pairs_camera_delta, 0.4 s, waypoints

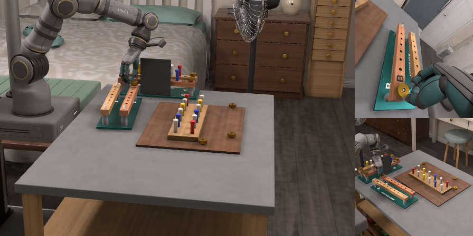R -163 -131 2053, -2 94 34, -60 26 -75, 7, tips 9 29 103, 18 50 105, 3 48 104. Base. Camera 662, 2 -94 -34

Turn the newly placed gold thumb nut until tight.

position x=-1 y=-11 z=-1 rotation rx=+0.2 ry=-0.3 rz=+0.0 grip=+4 thumb thumb_x=+4 thumb_y=-1 thumb_z=+0 index index_x=+0 index_y=+2 index_z=+0 middle middle_x=+0 middle_y=+4 middle_z=+1 | base forward=+0 left=+0 turn_left=+0.0
